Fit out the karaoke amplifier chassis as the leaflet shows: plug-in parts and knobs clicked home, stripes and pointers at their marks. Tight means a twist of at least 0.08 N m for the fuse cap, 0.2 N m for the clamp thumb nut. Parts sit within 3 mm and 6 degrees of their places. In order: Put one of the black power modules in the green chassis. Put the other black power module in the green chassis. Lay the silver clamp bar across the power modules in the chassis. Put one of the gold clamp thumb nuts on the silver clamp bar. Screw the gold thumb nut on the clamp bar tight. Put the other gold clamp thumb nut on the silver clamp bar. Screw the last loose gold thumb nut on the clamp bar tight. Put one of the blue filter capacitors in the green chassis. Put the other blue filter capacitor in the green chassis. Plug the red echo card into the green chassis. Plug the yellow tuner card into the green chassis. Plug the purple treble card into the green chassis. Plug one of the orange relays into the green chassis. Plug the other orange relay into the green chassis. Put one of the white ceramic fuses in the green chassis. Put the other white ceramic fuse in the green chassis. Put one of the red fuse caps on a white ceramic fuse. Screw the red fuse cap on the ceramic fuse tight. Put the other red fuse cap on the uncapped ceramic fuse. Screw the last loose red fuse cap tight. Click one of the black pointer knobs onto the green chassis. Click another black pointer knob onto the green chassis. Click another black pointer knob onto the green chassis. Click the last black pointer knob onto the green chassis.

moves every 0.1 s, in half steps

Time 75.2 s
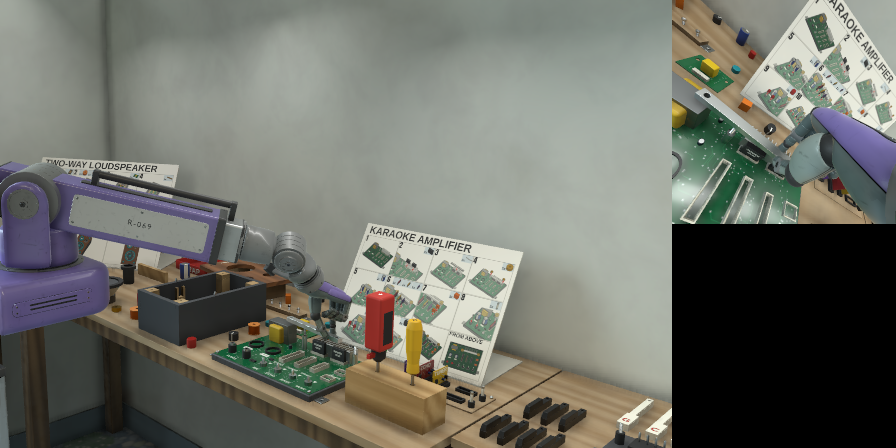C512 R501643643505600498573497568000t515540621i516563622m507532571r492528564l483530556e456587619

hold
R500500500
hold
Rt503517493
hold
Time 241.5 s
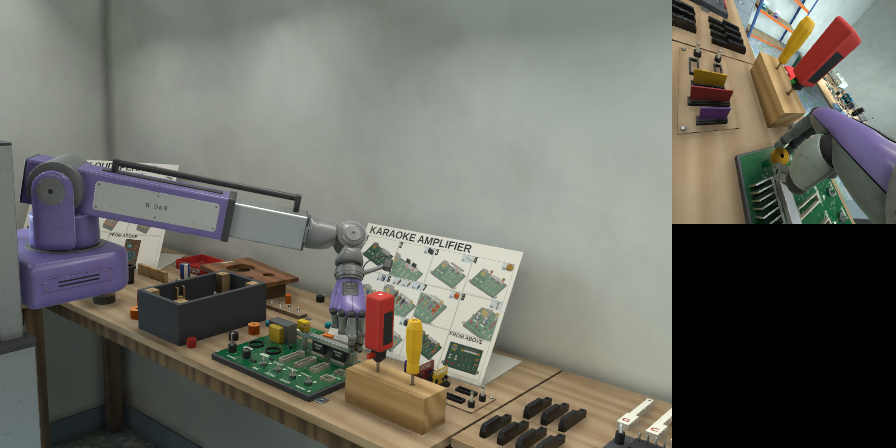C512 R515644630501600501489501401016t511532621i524563622m506563623r492528566l484530557e487589655

R500496498500618502500
R500496498500604502500
R500496500500584504500
R498496500500556504500t513528487i497487496m499484492r500501498
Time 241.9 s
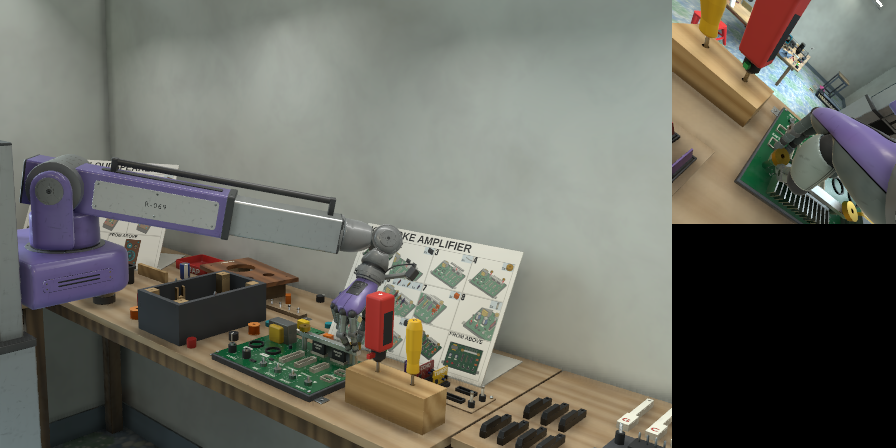C512 R516644630501600500434501425015t508532621i524561622m507564623r492528565l483531557e506590652

R498496500500528502500
Rt517528487m498482492
R498498500500500500500
Rt518529486
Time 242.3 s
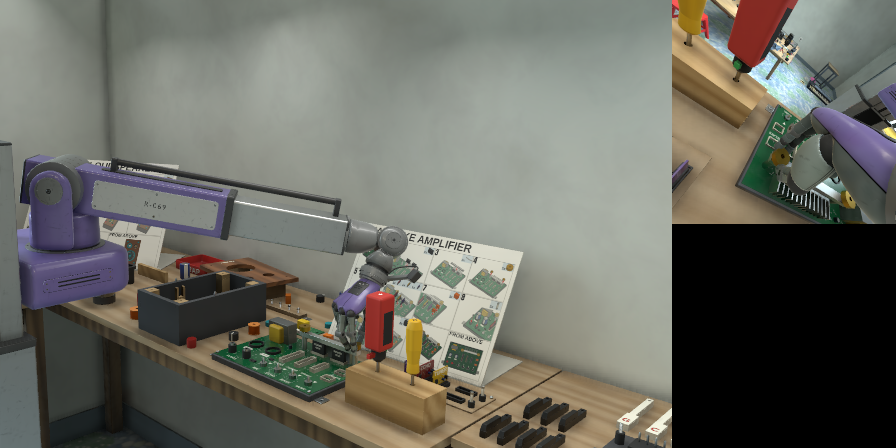C512 R516644630500600499426500432015t507532621i524561622m507564623r492529564l483531557e509590651

hold
Rt519529486
hold
Rt515526488i498489496m499485493
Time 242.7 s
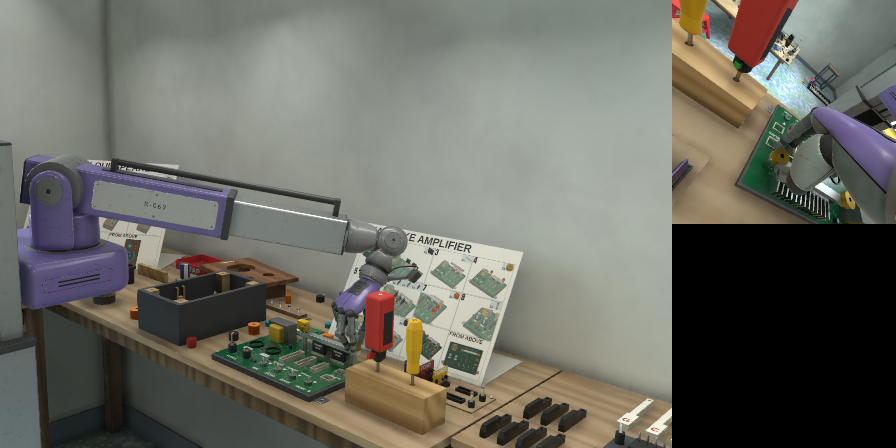C512 R515644630500600499427500432016t509532621i524561622m507563623r492529564l483531557e508590651

Rt507511497i499495499m499494498r500500499
R498496500502502500500t499500500i499500500m500501500r500500501l501500500
R498494500i500501500r499500500l500500499
Rt500499500m500501500r500500499l499500500
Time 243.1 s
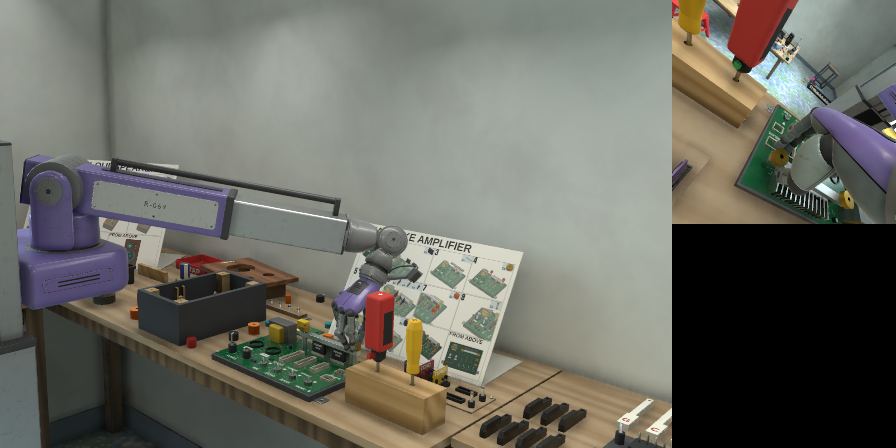C512 R515644630500600500426500432019t507530621i524563622m507565623r492528565l483531556e508589650

R500496500i500501500m500501500r500500499l500500501
R500494500500500500500t501498500i500502500m500502500l500500501
R494476508500488500500t503493499i500507500m500505499r500500503l500500503
R483454521500472500500t506490500i500511500m500508499r500499505l500500505
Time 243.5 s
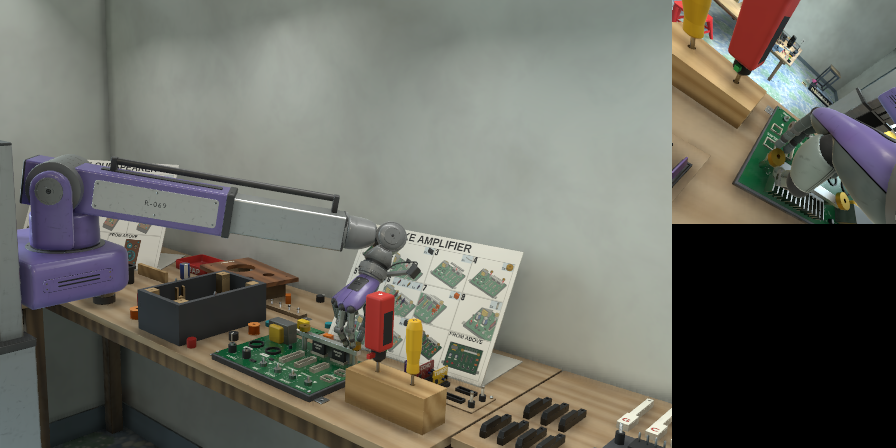C512 R515641631500600500430500429027t509526621i524568623m507569623r492528566l483531558e508588651

R460454553500448500500t505490501i500512501m500509500r499502508l500500507
R441470584500424500500t504494501i500507500r499501506l500501509
R430486610500408500500i500502500l500501505
R432494618500404498500t502500500r500501503l499501504
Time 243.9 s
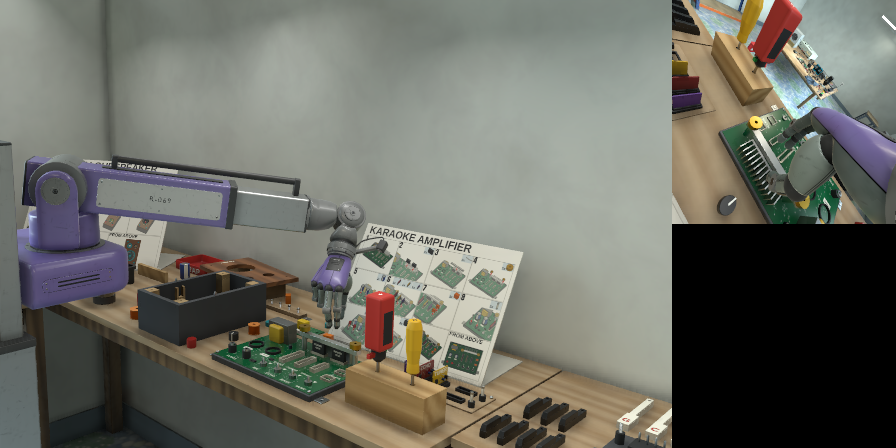C512 R505636646500600500468500405043t514519622i524577623m507576623r492529574l482532566e486582668

R446498624500402498500m499500500r500501503
R461498633500400500500l500501502
R477498643500402500500r500501502l500500504
R483500651502402500500
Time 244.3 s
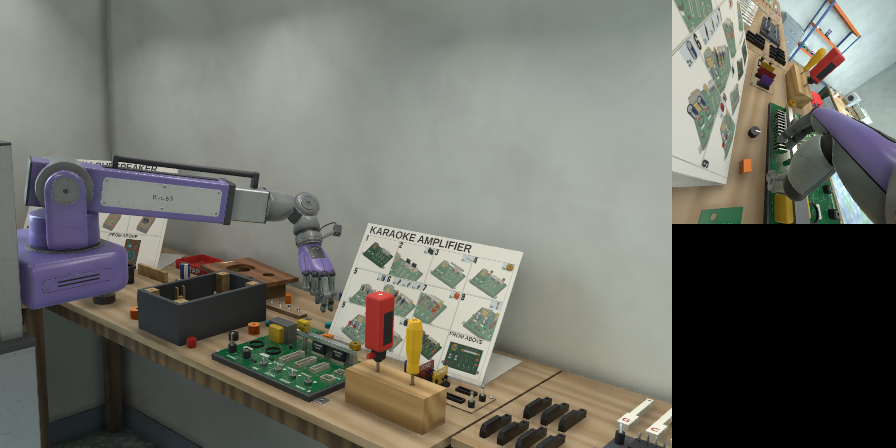C512 R497635672500600499536499407043t515519622i524576623m506576623r492531577l482532568e461582687

R480500655502404500500r500501501
R474500657504404500500
R462500657504404500500
R451500652504402500500
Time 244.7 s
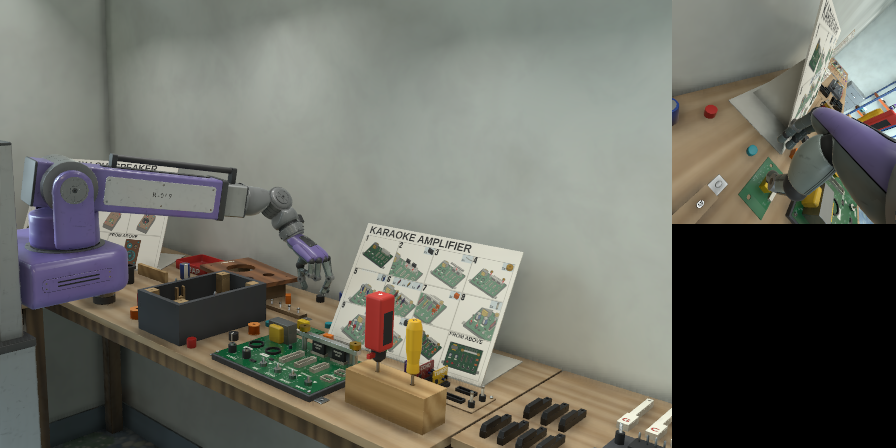C512 R491635708500600498590500457043t515519622i524576623m506576623r492532578l481532571e446581701

R439500646504402500500
R429498642504402502500
R421498633504402502500
R417498629504402502500
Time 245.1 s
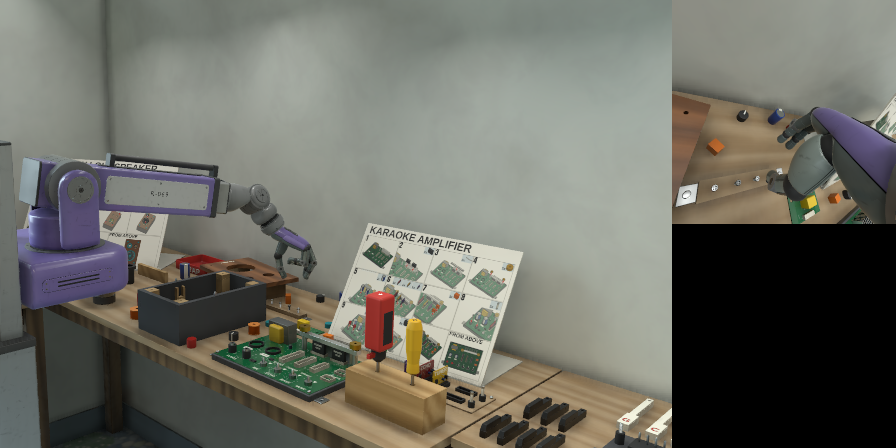C512 R476635736500600498597500524043t515519622i524576623m506576623r492532578l481532571e433581709

R414500623504402502500
R410500621504400502500
R404500613504400502500
R400498606504402504500
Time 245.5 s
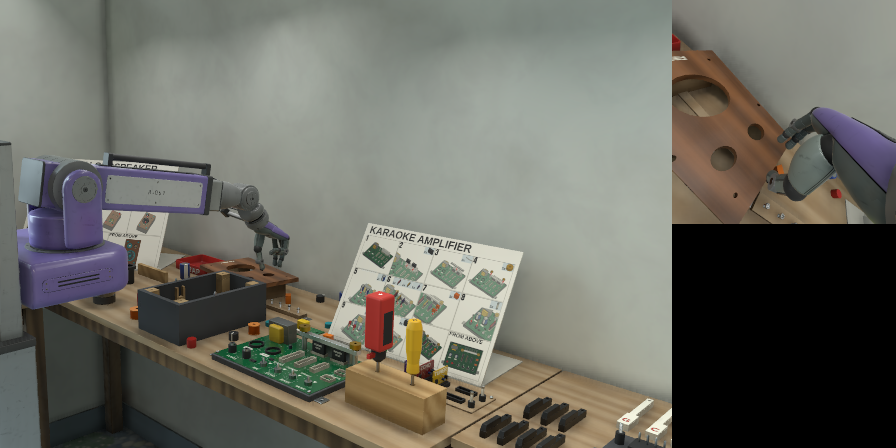C512 R457636760502600498559501581043t515519622i524576623m506576623r492532578l481532571e427581717

R391498594504402504500
R383498586504400504500
R375498572504400506500
R370498563502400506500
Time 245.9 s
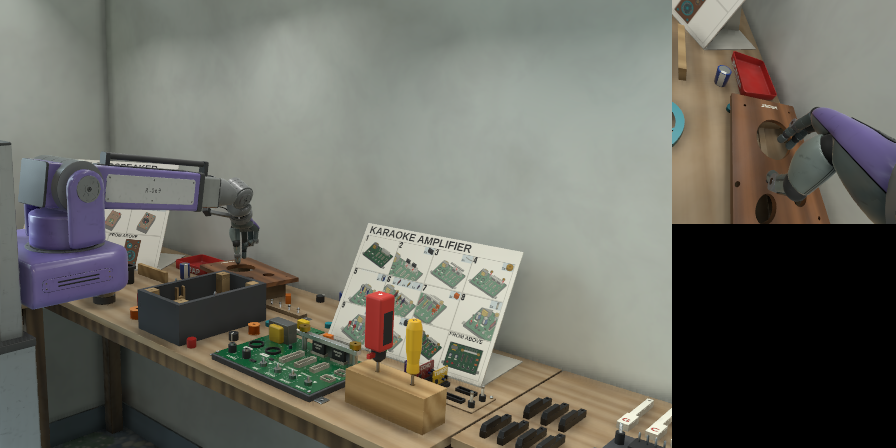C512 R433636776502600499494502600043t515519622i524576623m506576623r492532578l481532571e423581728

R370498557502400506500
R374498556502400504500
R384498564502400506500
R397496576500402506500
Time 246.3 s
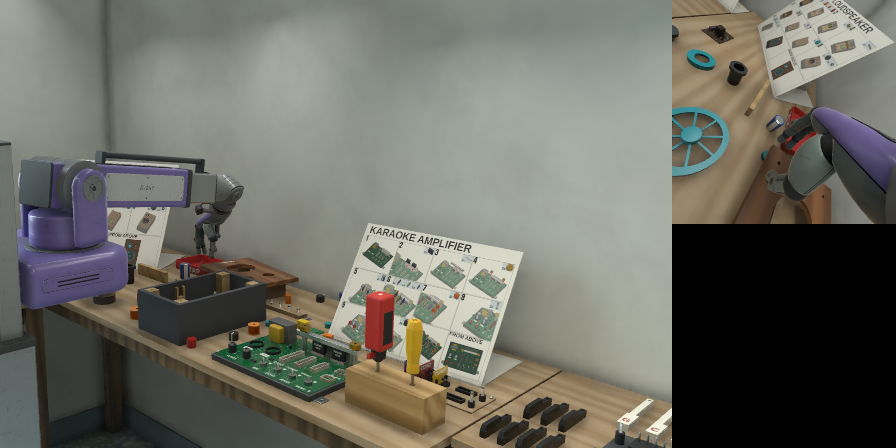C512 R408636789502600500432501573043t515519622i524576623m506576623r492532578l481532571e418581745

R413496591500404504500
R422498597500408504500
R441508582498426504500
R462518557498450504500
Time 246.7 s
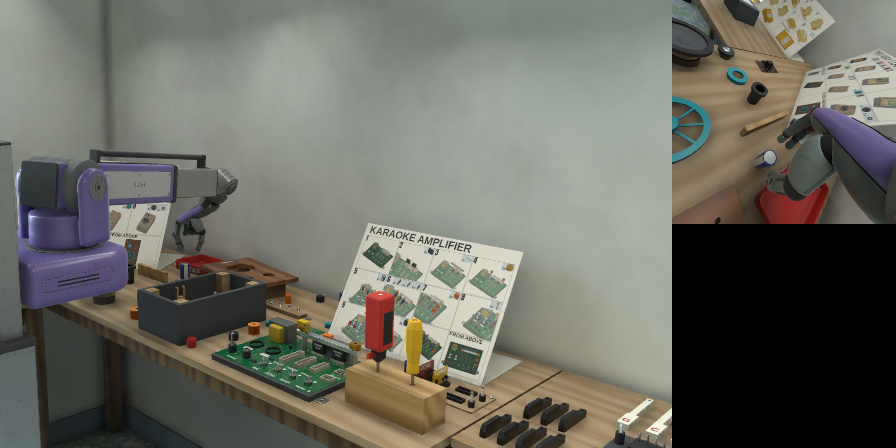C512 R394637806501600500403501524043t515519622i524576623m506576623r492532578l481532571e413582777

R483518527500476504500
R494510510500492502500
R500502500
R500500498500500500500
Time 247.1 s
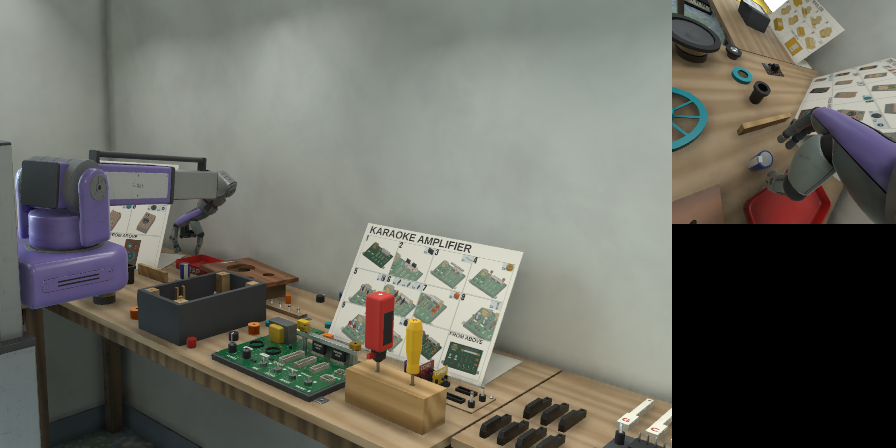C512 R392639808501600500402501518043t515519622i524576623m506576623r492532578l481532571e412585784

hold
hold
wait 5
R502496496
hold
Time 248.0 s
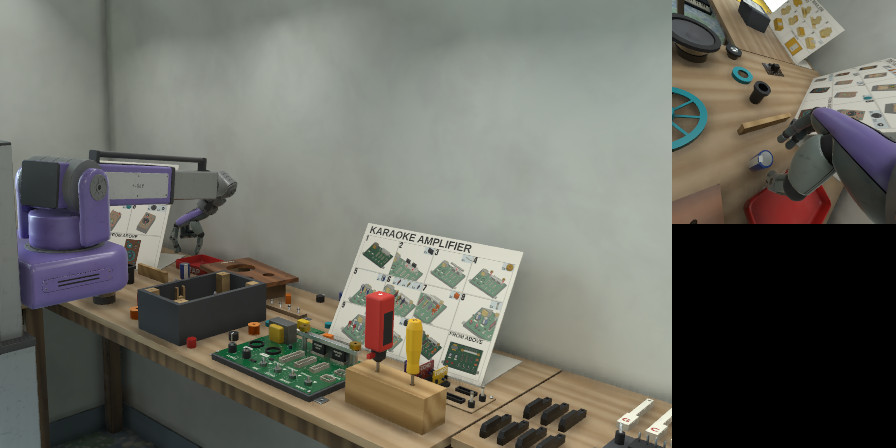C512 R393639808500600500402500517043t515519622i524576623m506576623r492532578l481532571e412585784

hold
hold
R494514494500494500500
R488528490500488500500
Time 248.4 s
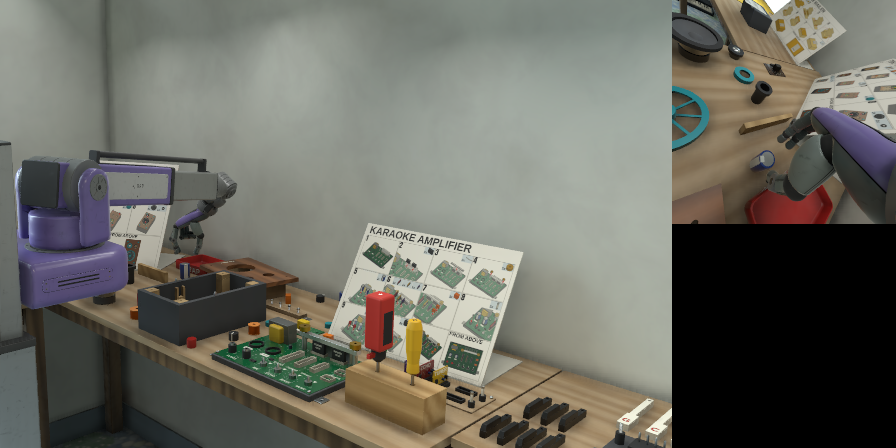C512 R392641808500600500401500515043t515519622i524576623m506576623r492532578l481532571e412586784

R488534492500488500500
R494530494
R498534496
R500536498
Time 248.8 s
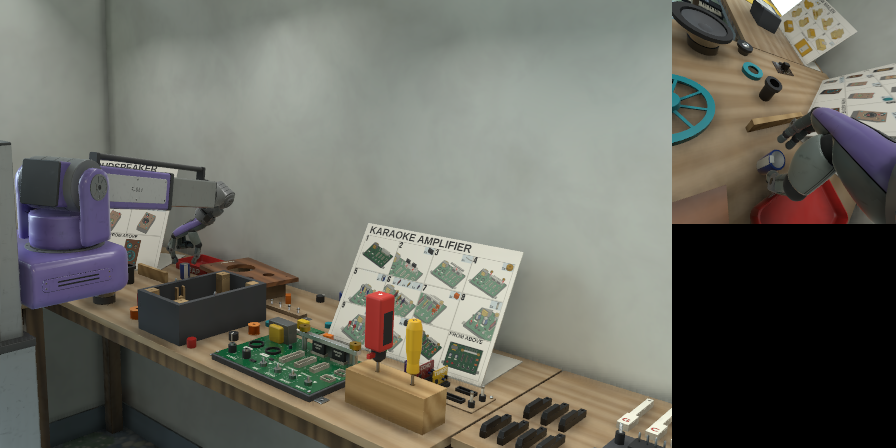C512 R391649807500600500401500511043t515519622i524576623m506576623r492532578l481532571e410592784

R500530498
R500520498
hold
hold
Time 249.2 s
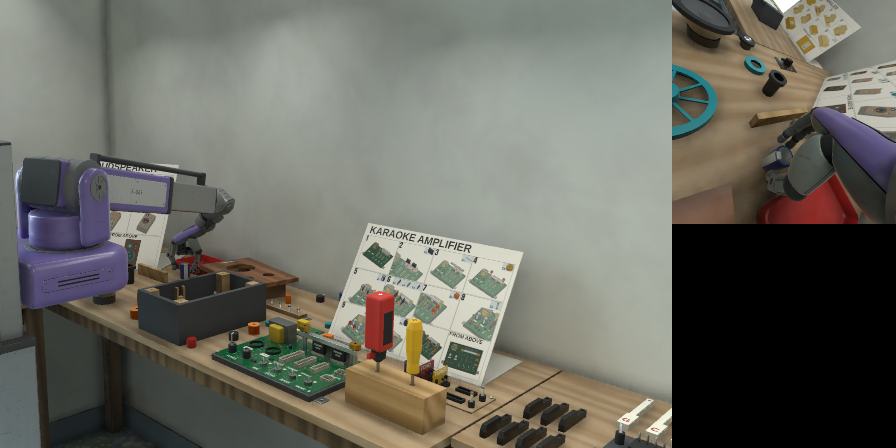C512 R391652807500600500401500511043t515519622i524576623m506576623r492532578l481532571e410597785

hold
Rt500503500i500497500m500496500
Rt500504500i500496500m500494500
Rt500504500i500496500
Rt500504500i500496500m500494500
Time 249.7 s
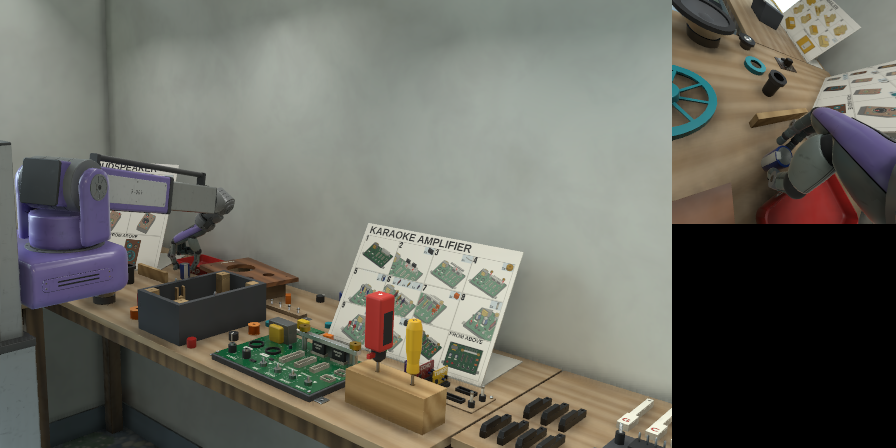C512 R391652807500600500401501511034t515523622i524572623m506571623r492532578l481532571e410597784

Rt500504500i500496500m500494500
Ri500496500m500494500
Rt500504500i500496500m500494500
Rt500499500i500496500m500499499
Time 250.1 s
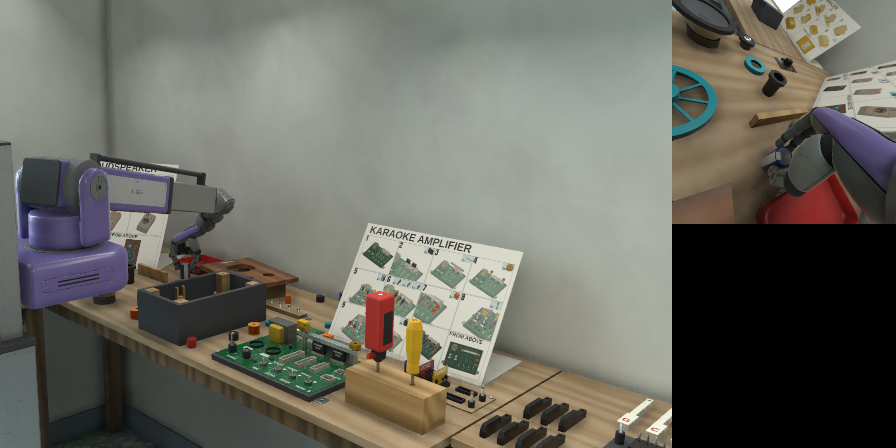C512 R391652807500600500401501511026t515525622i524567623m506565624r492532578l481532571e410597784

Ri500496500
Ri500496500
Ri500496500
Rt500501500i500498500
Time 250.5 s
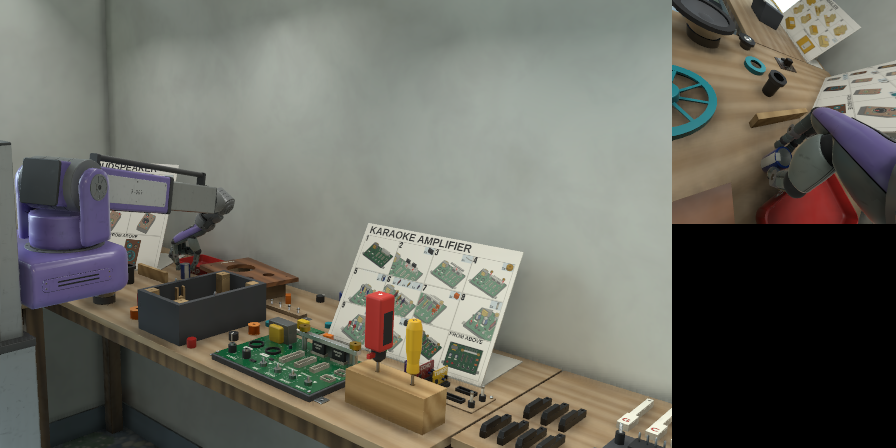C512 R391652807500600500401501511026t515523622i524564623m506566622r492532578l481532571e410597784

Rt501511498i499496499m500496499r500499498l501500499
Rt501518495i498493498m500493498r500499496l502499496
Rt501513496i499495498m500495498
R500494496t501514496i499492498m500494498r500499496l502500496
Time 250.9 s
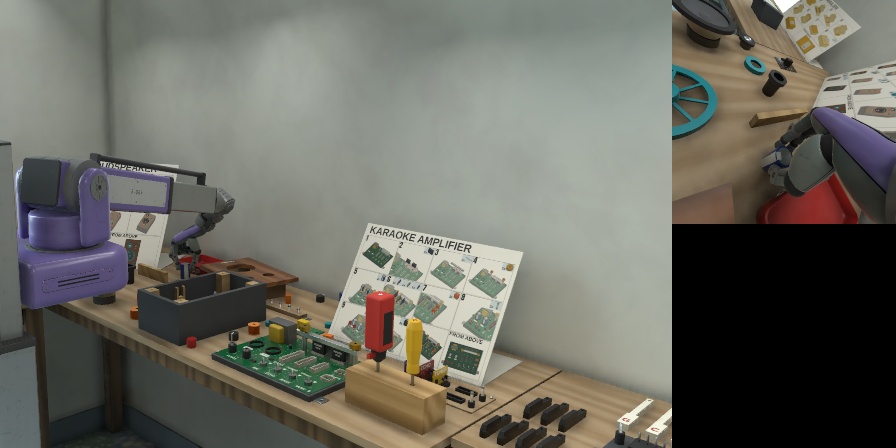C512 R391652807500600500401501511023t515527621i524564623m506565622r492531575l483531567e410597784

R502480496t501516495i499491498m500492497r500499496l502500496
R502458494502504500500t502517495i498490498m500491497r500499496l501499496
R510434486502510500500t502518495i498489498m500490497r500499496l501499496
R521414473500516500500r500499496l501499496
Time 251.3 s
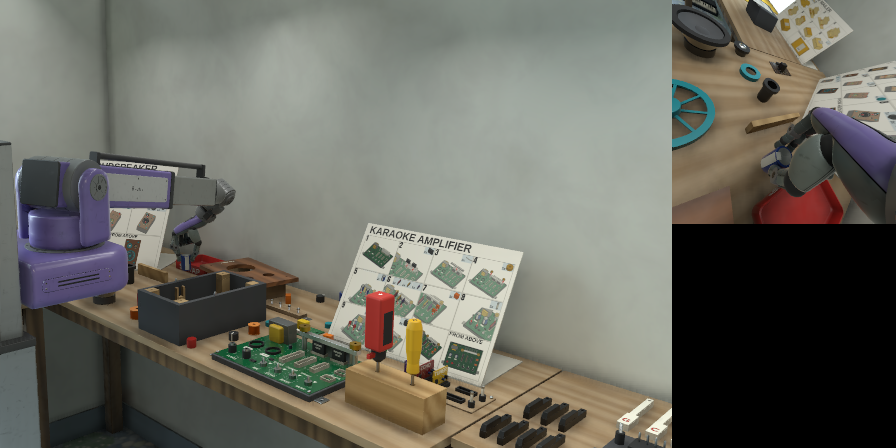C512 R391645806501600500401501514022t515527622i524563623m506564622r492529571l483530562e411590782

R536408455500518500500t502518494r500499496
R548418438500518500500t502520493m499491496r500499496l500500498
R561432422500520500500t503524491i498489497m499490495r500499496
R569444414498520502500t503526490i498488497m499488495r500500496l500501499
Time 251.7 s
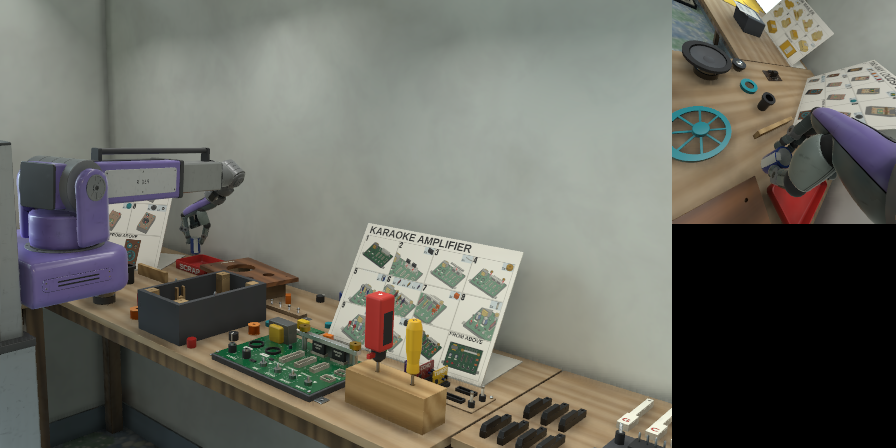C512 R402627793501600501404500529022t515527622i524563623m506564622r492528567l483530559e418576768

R571458410498520500500t503527490i498487496m500488495l500501499
R573468407498520500500t503526490i497486496r500500497
R572476403498520500500l501501499
R572482403500520500500
